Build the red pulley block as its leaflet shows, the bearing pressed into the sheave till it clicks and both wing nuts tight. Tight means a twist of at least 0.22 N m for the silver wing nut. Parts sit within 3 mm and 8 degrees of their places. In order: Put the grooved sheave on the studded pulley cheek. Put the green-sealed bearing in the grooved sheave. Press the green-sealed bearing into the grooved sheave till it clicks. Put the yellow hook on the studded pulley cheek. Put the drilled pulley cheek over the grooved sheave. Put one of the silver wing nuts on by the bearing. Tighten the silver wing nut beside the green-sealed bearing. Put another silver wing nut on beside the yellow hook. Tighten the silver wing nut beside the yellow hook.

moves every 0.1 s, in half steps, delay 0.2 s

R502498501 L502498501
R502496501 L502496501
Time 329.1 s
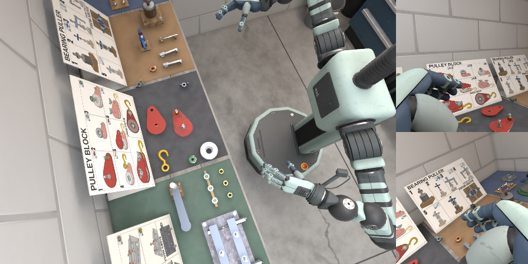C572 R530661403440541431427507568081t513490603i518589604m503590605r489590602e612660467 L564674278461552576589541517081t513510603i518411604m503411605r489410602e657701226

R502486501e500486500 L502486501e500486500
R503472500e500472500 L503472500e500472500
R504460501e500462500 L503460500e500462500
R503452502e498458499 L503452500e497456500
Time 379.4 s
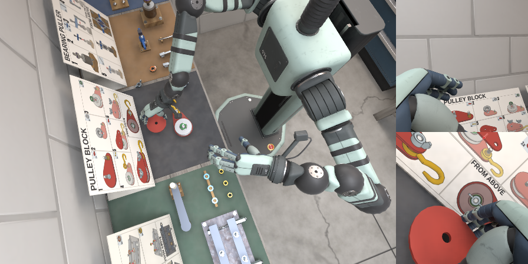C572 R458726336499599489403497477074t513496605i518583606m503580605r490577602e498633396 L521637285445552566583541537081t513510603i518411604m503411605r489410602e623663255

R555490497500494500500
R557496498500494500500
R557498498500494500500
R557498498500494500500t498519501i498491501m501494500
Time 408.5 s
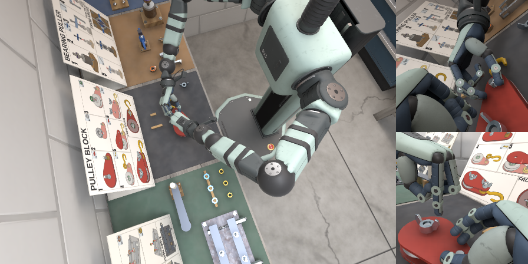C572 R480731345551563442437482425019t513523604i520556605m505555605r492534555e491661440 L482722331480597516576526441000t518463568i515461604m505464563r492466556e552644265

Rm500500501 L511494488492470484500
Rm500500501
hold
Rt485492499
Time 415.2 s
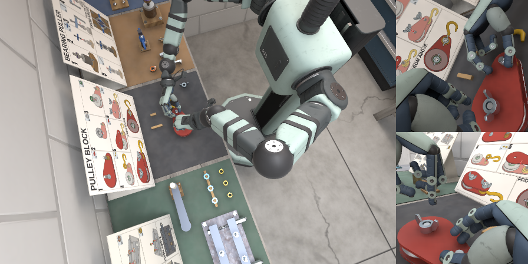C572 R479731345551563441437481425020t514523604i520556605m505556605r492534555e491662440 L489720326499600500599501483022t515477599i515434608m503452592r492466556e546630275

Lm501485500
Lt500504499
hold
L500502500500496500500t500495501i500506501m500503500
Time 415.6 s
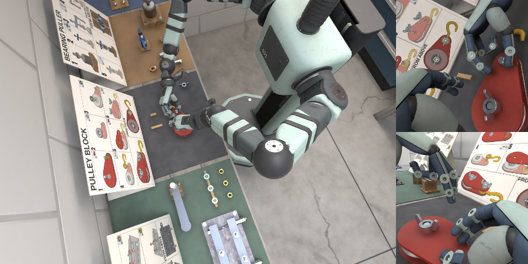C572 R479731345551563441437481425020t514523604i520556605m505556605r492534555e491662440 L489720326499600500599501483081t513509604i520411604m505412605r492466556e546630275

L499502502500486500500t500491501i500510501m500507500
L496504505500474500500t500488501i500512501m500510500e477504523
L495504506498470499500t500489500i500511500m500511500
L496504505498470499500t499489500i500511500m500511500
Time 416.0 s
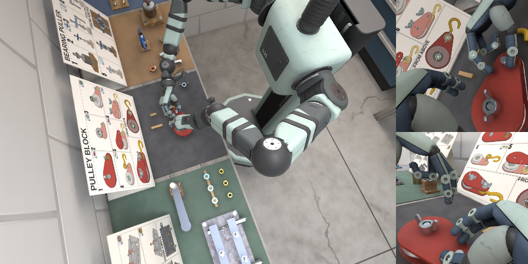C572 R479731345551563441437481425020t514523604i520556605m505556605r492534555e491662441 L488720326499600501600501490073t513503605i520419605m505416605r492466556e545630276

L496504505500470500500t499489500i500511500m500511500
L496504505500470500500t500489500i500511500m500511500
L496506505500470500500t500489500i500511500m500511500
L496506505500472500500t500490500i500505500m500511500
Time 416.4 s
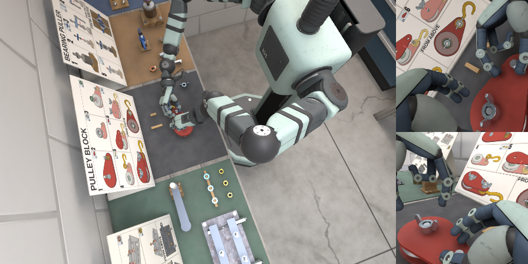C572 R479731345551563441437481425020t514523604i520556605m505556605r492534555e491662440 L488721327500600500599500513045t512489605i520433605m505430605r492466556e539630284

L498510503500478500500t500497500i500505500m500505500
L499514502500486500500t500497500m500505500
L500516500498492499500t501494498i499504499m500503499r500500499
L501516498t500499500i500501500m501500500
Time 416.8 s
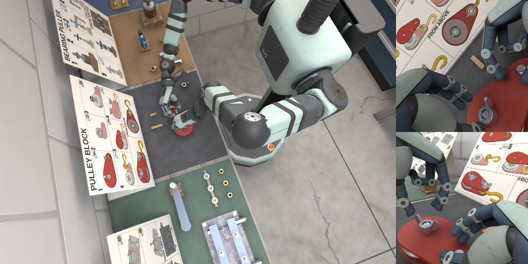C572 R479731345551563441437481425020t514523604i520556605m505556605r492534555e491662440 L487722329499600501595500531026t512480605i520442605m505441605r492466556e534630292

L501516498500500500500t500498500i500501500m500501500
L500514500t501486496i499507498m500507498r500500499
L500510500t500500501i500500501m500501500r500500501
L500504497500510500500t500503501i500498501r500500501
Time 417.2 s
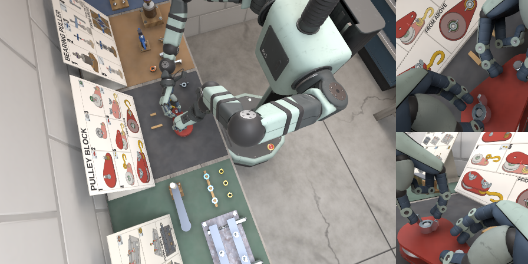C572 R479731345551563441437481425020t514523604i520556605m505556605r492534555e491662440 L487726329500600500594500533021t513477604i520444605m505443605r492466555e532632294

L500500497500538500500
L498500499502564501500
L500500500503574500500e549512419
L498498499502574501500t500501500
